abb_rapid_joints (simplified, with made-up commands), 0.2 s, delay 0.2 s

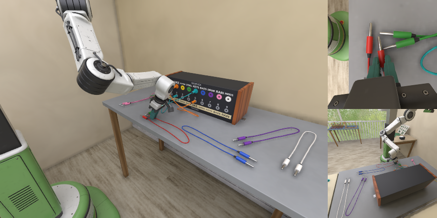R joints 117 55 -122 114 70 -80 -91, 536 -203 859, -6 42 -90, 99 14 0, 13. Torso joints 600. Base. Camera 4 -770 1289, 67 60 -45, 66 -75 -3
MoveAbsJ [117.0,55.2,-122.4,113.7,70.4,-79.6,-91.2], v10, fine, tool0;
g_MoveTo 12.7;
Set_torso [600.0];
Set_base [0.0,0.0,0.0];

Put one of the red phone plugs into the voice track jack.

MoveAbsJ [115.9,58.0,-117.8,114.3,74.7,-82.0,-91.9], v150, fine, tool0;
g_MoveTo 0.3;
Set_base [0.1,0.0,0.0];
